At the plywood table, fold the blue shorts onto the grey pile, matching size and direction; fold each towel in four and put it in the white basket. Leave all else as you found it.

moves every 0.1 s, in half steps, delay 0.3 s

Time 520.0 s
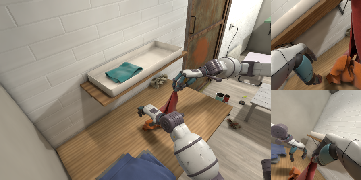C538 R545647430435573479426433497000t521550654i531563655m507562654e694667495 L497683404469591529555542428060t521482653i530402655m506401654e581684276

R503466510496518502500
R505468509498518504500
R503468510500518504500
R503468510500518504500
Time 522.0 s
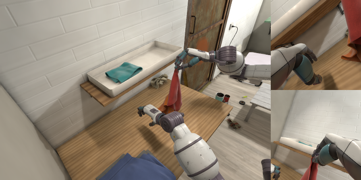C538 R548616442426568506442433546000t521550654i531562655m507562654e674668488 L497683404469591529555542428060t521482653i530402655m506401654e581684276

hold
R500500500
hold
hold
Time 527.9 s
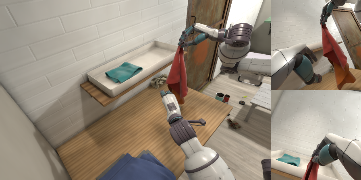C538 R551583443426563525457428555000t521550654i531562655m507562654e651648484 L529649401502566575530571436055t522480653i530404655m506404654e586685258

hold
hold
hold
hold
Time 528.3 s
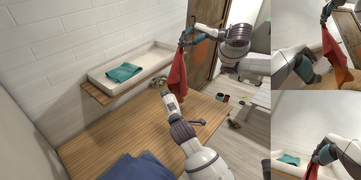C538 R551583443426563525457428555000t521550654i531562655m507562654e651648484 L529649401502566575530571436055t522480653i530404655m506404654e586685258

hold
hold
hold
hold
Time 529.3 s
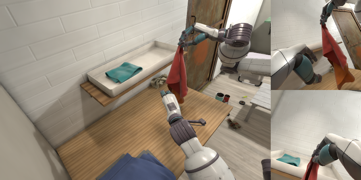C538 R551583443426563525456428553000t521550654i531562655m507562654e652648484 L529649401502566575530571436055t522480653i530404655m506404654e586685258

R496514504516488498500e536500522
R496516504514486497500
R497516506516486498500
R497516506516486498500
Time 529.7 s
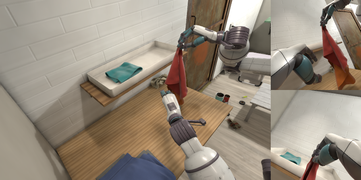C538 R550586444426562526451423541000t521550654i531562655m507562654e658649488 L529649401502566575530571436055t522480653i530404655m506404654e586685258

R497516506516486498500
R495516506516486498500
R495518506519484496500
R495518506519484496500
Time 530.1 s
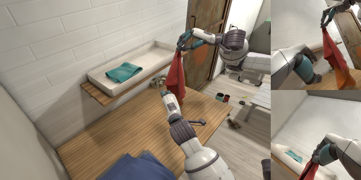C538 R550590445425560527446420526000t521550654i531562655m507562654e666649492 L529649401502566575530571436055t522480653i530404655m506404654e586685258

R495518508518484498500
R493520507518484498500
R493520507521484496500
R493518507521484496500
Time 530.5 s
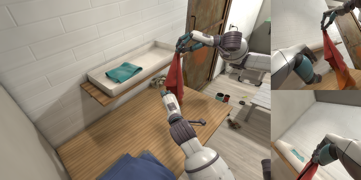C538 R549593446423559527442419510000t521550654i531563655m507562654e673649496 L530649401502566575530571436055t522480653i530404655m506404654e586685258

R495518506519484496500e538480518
R500520502519484496500
R504516500521486494500
R507514495521486492500i497477489
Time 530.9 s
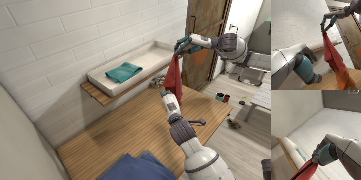C538 R547597448422556527440421492000t521549654i531562655m507562654e681647499 L529649401502566575530571436055t522480653i530404655m506404654e586685258

R509510493521486492500
R509512491521486492500
R511512491521486492500
R511512489519486492500
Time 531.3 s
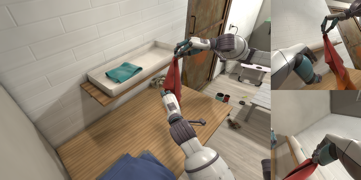C538 R548601447421556527439425474000t521550654i531562655m507562654e687643502 L529649401502566575530571436055t522480653i530404655m506404654e586685258

R511512491519486492500
R509512491519488492500
R509512491519488492500
R509510491519488492500
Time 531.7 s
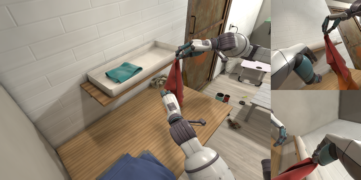C538 R550603446422556528438434458000t520550654i530562655m507562654e692638504 L529649401502566575530571436055t522480653i530404655m506404654e586685258

R511510491519488494500
R511510491519488494500
R509510493517488492500
R509510493517488492500
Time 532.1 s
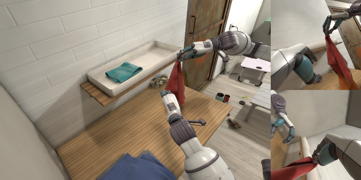C538 R552606444422556529439444444000t520550654i530562655m507562654e695633506 L529649401502566575530571436055t522480653i530404655m506404654e586685258

R509510493517490494500
R509510493517490494500
R507510493515490493500
R507510493515490493500
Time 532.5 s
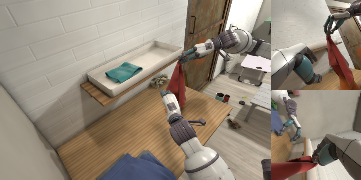C538 R554608442422555530442455433000t520550654i530562655m507562654e696629507 L529649401502566575530571436055t522480653i530404655m506404654e586685258

R507508493515490493500
R507504495
R502502498
R500500500500500498500e504490502
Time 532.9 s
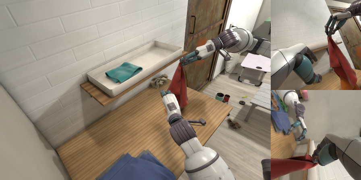C538 R555610441422555531445465424000t520550654i530562655m507562654e697626507 L529649401502566575530571436055t522480653i530404655m506404654e586685258

Re502492502
hold
R500502500
R500500500502498500500
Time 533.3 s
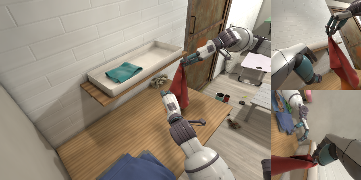C538 R556611440423555531446469421000t520550654i530562655m507562654e697625507 L529649401502566575530571436055t522480653i530404655m506404654e586685258

R500500500
hold
hold
hold
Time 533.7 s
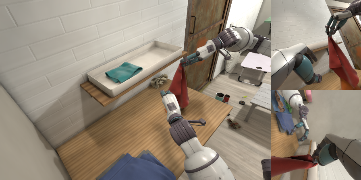C538 R556611440423555531447470421000t520550654i530562655m507562654e697624507 L529649401502566575530571436055t522480653i530404655m506404654e586685258

hold
hold
hold
hold
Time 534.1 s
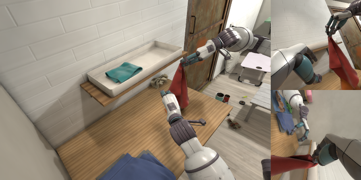C538 R556611440423555531447470421000t520550654i530562655m507562654e697624507 L529649401502566575530571436055t522480653i530404655m506404654e586685258

hold
L502508504503492492500
L503516510506482485500m500499500
L505520513508478481500
L505516511508476483500
L503518510508476483500
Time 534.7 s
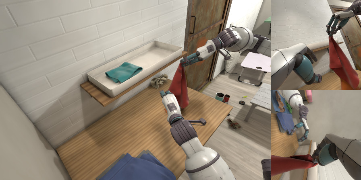C538 R556611440423555531447470421000t520550654i530562655m507562654e697624507 L529650402502566575535570438055t522480653i530404655m506404654e587686258

L503518512508476483500t500501500i500499500
L503520512506476481500
L505520513506476481500
L505518511508476483500
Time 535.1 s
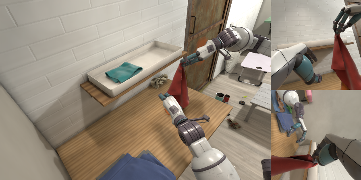C538 R556611440423555531447470421000t520550654i530562655m507562654e697624507 L530654404497561579554567450056t522480653i530404655m506404654e592693259

L505518511508476483500
L503518512506476483500
L503518512506476483500
L503520512506476481500
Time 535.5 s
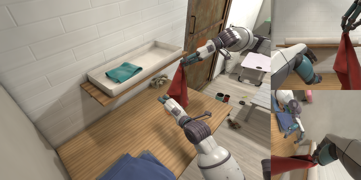C538 R556611440423555531447470421000t520550654i530562655m507562654e697624507 L530658407492558581570561464057t522481653i530403655m506404654e601705269

L505520513506476481500m500499500e555540570
L505518513506476483500e542528557
L505520513506476483500e532518542
L503518512506476483500e523514535
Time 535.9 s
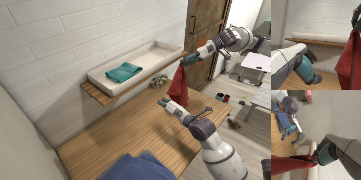C538 R556611440423555531447470421000t520550654i530562655m507562654e697624507 L531661409487555582583552479057t522481653i530403655m506404654e612715283

L505518513506476481500t500501500i500499500e519510534
L505520513504476480500e515508532
L505518515506476481500e511504529
L503518514506476483500e505502529
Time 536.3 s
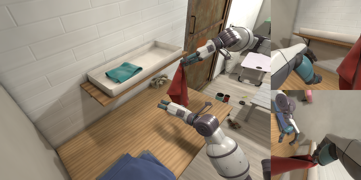C538 R556611440423555531447470421000t520550654i530562655m507562654e698624507 L531665411480553582591541496057t522481653i530403655m506403654e619720292

L503518514506476483500t500501500i500499500m500499500e503500526
L505518515506476481500e499496526
L505516513506476481500e495494526
L505518513504476480500e491492525
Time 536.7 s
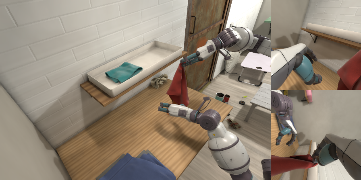C538 R556611440423555531447470421000t520550654i530562655m507562654e698624507 L532669414473552581595527514058t521481653i530403655m506403654e621721298

L504518517504478482500e486490523
L505516525503486490500e477486510
L509520533e468484495
L510520537e465480488
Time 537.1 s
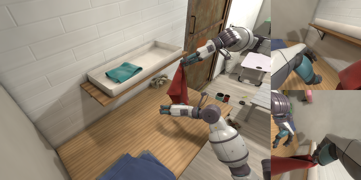C538 R556610440423555531447470421000t520550654i530562655m507562654e698624507 L532672417466553578594513532060t521482653i530402655m506402654e621720303

L510518539e465478490
L510520539e465476492
R498500498 L510518535e464476494
R487500489 L510512523e471480493
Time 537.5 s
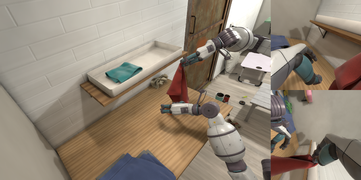C538 R556610440423555531447470421000t520550654i530562655m507562654e697624507 L534676423464553577593510536060t521482653i530402655m506402654e615717303

R476500475 L505504511e475484489
R469500469 L504500504e477484488
R469500467 L504498502e479486490
R471500469 L506500505e488490495
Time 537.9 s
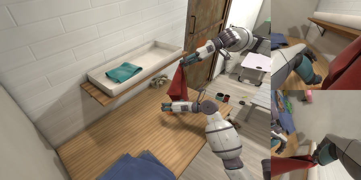C538 R555611439423555531447470421000t520550654i530562655m507562654e696624507 L536679430464553577593511536060t521482653i530402655m506402654e609713302

R471500471
R469498471 L504500504
R469500469 L506500505
R469500467
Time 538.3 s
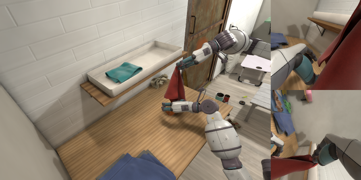C538 R548611432423556531447470421000t520550654i530562655m507562654e686625505 L537679430464553577593510536060t521482653i530402655m506402654e605710300

R473500471 L504500502
R484500482
R495498493
hold
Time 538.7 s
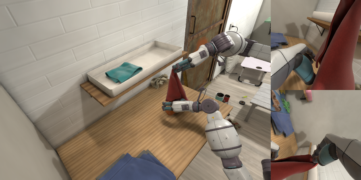C538 R541611425423556531447470421000t520550654i530562655m507562654e677626501 L537679431465553577593510536060t521482653i530402655m506402654e605710301

hold
hold
L500500500
hold
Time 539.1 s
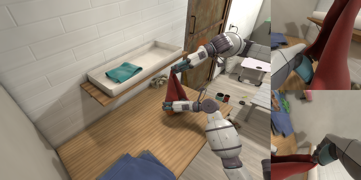C538 R540611424423555531447470421000t520550654i530562655m507562654e673627500 L538679431465553577593510535060t521482653i530402655m506402654e606710301

hold
hold
hold
hold
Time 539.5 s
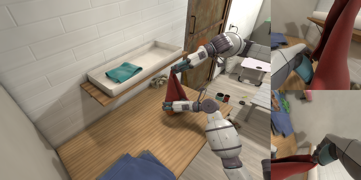C538 R540611424423555531447470421000t520550654i530562655m507562654e673627500 L538679431465553577593510535060t521482653i530402655m506402654e606710301

hold
R500500500
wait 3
L502492498500498500500e490494499
L503486494502496500500t500499500i500501500m500501500e482488496
L503482494502496500500e486490499
L503482492502496500500m499500500e493494505
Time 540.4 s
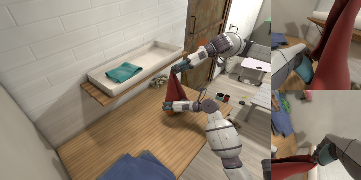C538 R540611424423555531447470421000t520550654i530562655m507562654e673627500 L538679431465553577593510536060t521482653i530402655m506402654e606710301

L503480494500494500500m500501500e499498510
L503480492500494500500m501500500e499498510
L503478492502494500500t500499500i500501500m500501500e499498510
L505480492502494500500t500498500i500502500m500502500e501498510
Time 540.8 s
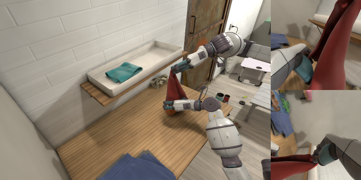C538 R540611424423555531447470421000t520550654i530562655m507562654e673627500 L538675430462552577592510539058t521481653i530403655m505402654e603709301

L505478490502492500500t500496500i500503500m500501500e501498510
L505480488502490500500t501488498i500507499m500504499e501500510
L507484487504490500500t501479497i500513498m500507499e497498506
L509486487504490500500t502474494i500517497m500510498e492494501
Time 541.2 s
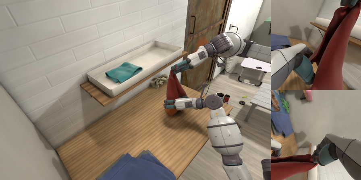C538 R540611424423555531447470421000t520550654i530562655m507562654e673627500 L539671428459551575590510543056t521480653i530404655m506404654e603708303

L507486487502488500500t501482496m500509499e494494503
L507486487502490500500t500492498
L507488489502490500500t499504502i500499501m500501501
L507492489502490500500t499515504i500492502m500497501
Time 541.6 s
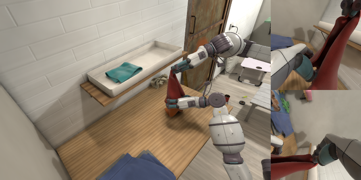C538 R540611424423555531447470421000t520550654i530562655m507562654e673627500 L540667425453549573586509550021t523457649i530419652m506412653e602708304

L505494494t499520505i500488503m500494502
Lt499516503i500490502m500495501
hold
hold
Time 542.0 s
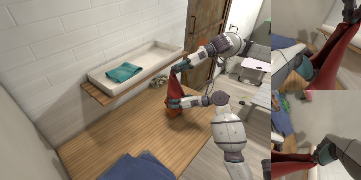C538 R540611424423555531447470421000t520550654i530562655m507562654e673627500 L541665423448548571583508556025t522462651i530418653m506414654e603708306

hold
hold
hold
hold
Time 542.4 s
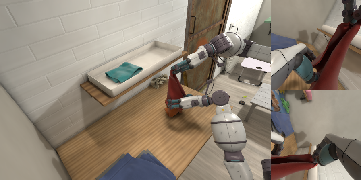C538 R540611424423555531447470421000t520550654i530562655m507562654e673627500 L541665422448548571583508556043t521474653i530410655m506410654e603708306

hold
hold
hold
hold
